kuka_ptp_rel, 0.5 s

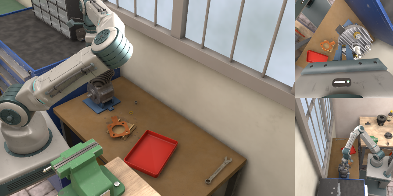R joints 39 58 102 116 -55 86 -67, 424 173 277, -1 1 -100, 55 84 0, 12. Torso joints 502. Base. Camera -39 -881 943, 45 65 -61, 83 -56 2

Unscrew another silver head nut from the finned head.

PTP_REL {A1 -1.80, A2 5.49, A3 2.94, A4 0.14, A5 -3.69, A6 4.95, A7 -25.00}
GRIP(21.6)
SET_torso({t1 1.6})
SET_base({forward 0.0, left 0.0, turn_left -0.08})
